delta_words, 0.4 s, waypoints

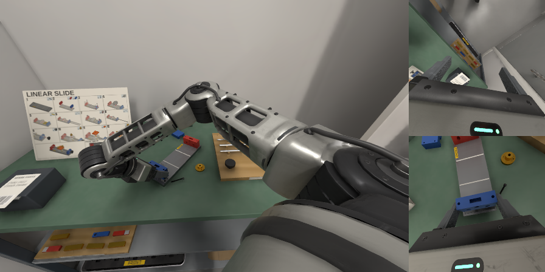R -177 393 332, 34 77 54, 86 -2 -51, 80. L -451 146 13, 0 100 0, -73 0 -68, 110. Base. Head -43 36. Camera 447, 0 59 81, 100 0 0

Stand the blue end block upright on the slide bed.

R left 2 down 7 near 5 tipnear 2 close 10 L right 0 B500500500
